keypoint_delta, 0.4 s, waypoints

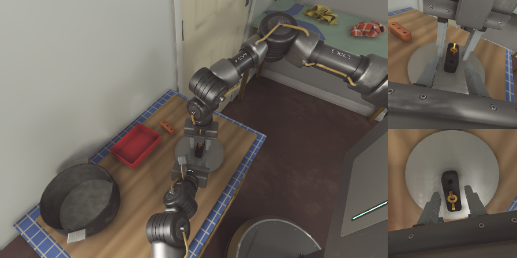R 35 647 440, 0 100 0, 99 0 -15, 44. L 22 636 389, 23 34 91, 97 0 -24, 48. Base. Camera 706, 1 78 63, 100 -2 0

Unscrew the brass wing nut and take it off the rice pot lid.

R500490500499500485500500515 L507519523498500500497501499 B500500500
